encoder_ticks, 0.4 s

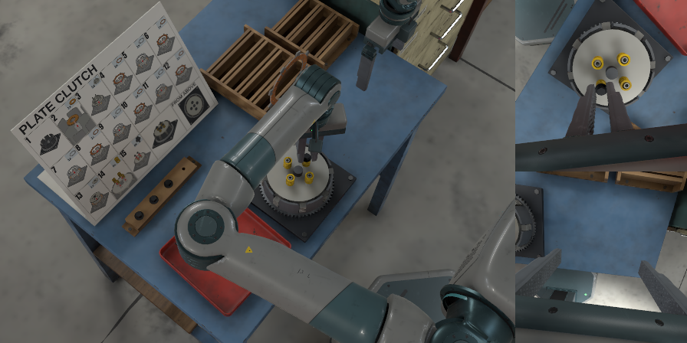R joints 116 49 -102 118 -72 89 -113, 511 -245 978, 0 0 -100, 0 -100 0, 128. L joints 94 17 -88 108 -86 92 -132, 521 -5 891, 0 0 -100, 68 73 0, 18. Torso joints 591. Camera 191 574 2140, 28 -34 -90, -77 -63 0
3370,2606,884,3392,1234,3060,764,128,3118,2241,1048,3271,1075,3092,544,18,591

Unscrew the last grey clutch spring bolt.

3372,2605,885,3391,1236,3062,763,128,3123,2240,1044,3268,1080,3090,531,9,590
